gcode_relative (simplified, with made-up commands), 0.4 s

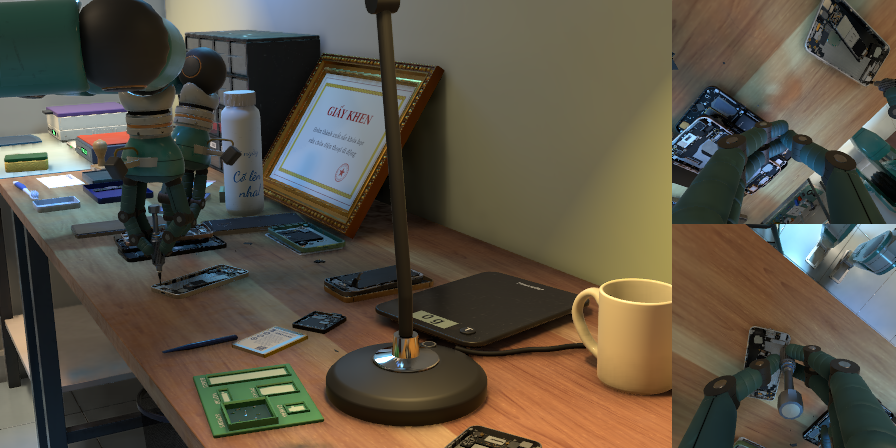R 488 -69 65, 0 0 -100, -62 78 -1, 4, tips 0 -11 145, 12 10 146, -12 11 146. L 552 70 52, -28 -13 -95, -70 -65 29, 0, tips 0 5 145, 12 -3 147, -12 -5 146. Base. Camera 172 -1256 391, 43 87 -25, 90 -45 -2

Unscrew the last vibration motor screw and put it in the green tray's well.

T1 G91 G1 X-0.7 Y0.0 Z5.3 A0.0 B0.0 C0.0 S0.0
